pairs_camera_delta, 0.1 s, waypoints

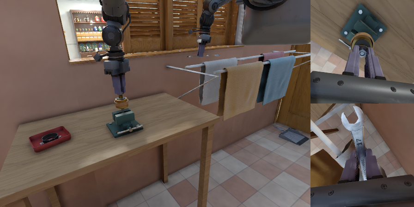R 298 -323 1105, -9 93 36, -4 -36 93, 18. L -145 -54 690, 4 93 36, 53 -33 78, 16. Base. Camera 370, -4 -93 -36

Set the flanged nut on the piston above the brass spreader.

R: position x=+0 y=-1 z=+0 rotation rx=-0.1 ry=-0.4 rz=-0.1 grip=-10 | L: position x=+1 y=+2 z=+0 rotation rx=+0.7 ry=+15.3 rz=+5.8 grip=-8 | base forward=+0 left=+0 turn_left=+0.0
